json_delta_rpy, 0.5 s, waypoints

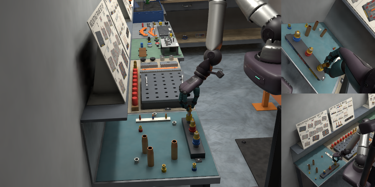R 383 -49 109, 1 1 -100, 96 28 1, 12, tips 15 32 124, 24 59 126, 6 60 125, -10 42 56, -22 42 51. Base. Camera 650 1075 753, -5 -89 -45, -100 8 -6

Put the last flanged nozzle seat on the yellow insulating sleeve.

{"arm": {"position": {"x": -0.4, "y": 0.0, "z": -15.1}, "grip": 0.00, "thumb": {"thumb_x": 1.8, "thumb_y": 14.1, "thumb_z": -4.4}, "index": {"index_x": -1.5, "index_y": -7.6, "index_z": -2.1}, "middle": {"middle_x": -0.3, "middle_y": -6.4, "middle_z": -3.0}, "ring": {"ring_x": -0.5, "ring_y": -0.5, "ring_z": 0.7}, "little": {"little_x": 0.5, "little_y": -0.4, "little_z": 0.6}}, "base": {"forward": 0.0, "left": -0.1, "turn_left": 0.0}}
